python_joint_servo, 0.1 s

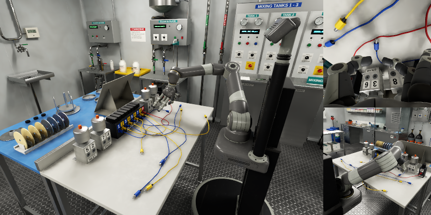R joints 76 54 92 104 -90 86 -66, 610 -161 66, 25 -7 -97, 33 94 2, 24, tips 0 -25 158, 30 123 159, 0 23 160, -30 125 156. Torso joints 599. Base. Camera 48 1048 668, 41 -81 -42, -90 -45 -2
arm.servo_j([1.321, 0.937, 1.609, 1.815, -1.567, 1.502, -1.159])
arm.gripper.move(0.024)
arm.move_thumb(0.000, -0.025, 0.158)
arm.move_index(0.030, 0.123, 0.159)
arm.move_middle(0.000, 0.023, 0.160)
arm.move_ring(-0.030, 0.125, 0.156)
torso.move(0.599)
base.move(0.000, 0.000, 0.000)

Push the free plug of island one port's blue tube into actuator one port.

arm.servo_j([1.323, 0.965, 1.617, 1.791, -1.534, 1.492, -1.328])
arm.gripper.move(0.025)
arm.move_index(0.030, 0.126, 0.155)
arm.move_middle(0.000, 0.023, 0.161)
arm.move_ring(-0.030, 0.125, 0.157)
